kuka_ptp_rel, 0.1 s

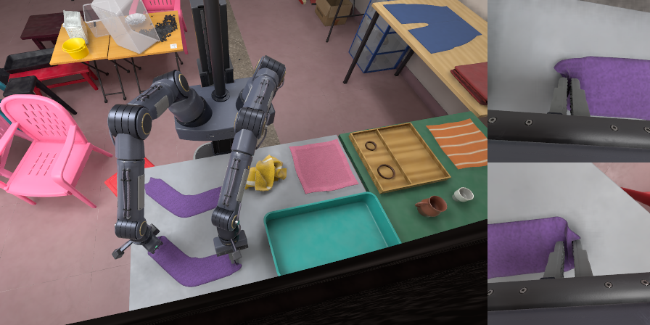R joints 7 60 -23 67 1 49 33, 575 -372 14, 0 0 -100, -78 -62 0, 12. L joints -29 90 -16 36 -21 44 43, 698 -86 17, 42 2 -91, 5 -100 0, 4. Torso joints 506. Base. Camera 840 -90 951, -50 12 -86, 22 98 1

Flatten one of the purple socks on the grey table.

R: PTP_REL {A1 -0.03, A2 0.01, A3 0.00, A4 0.03, A5 0.00, A6 -0.05, A7 0.03}
R: GRIP(5.8)
L: PTP_REL {A1 0.04, A2 0.02, A3 -0.01, A4 0.04, A5 -0.01, A6 -0.10, A7 0.00}
L: GRIP(3.5)
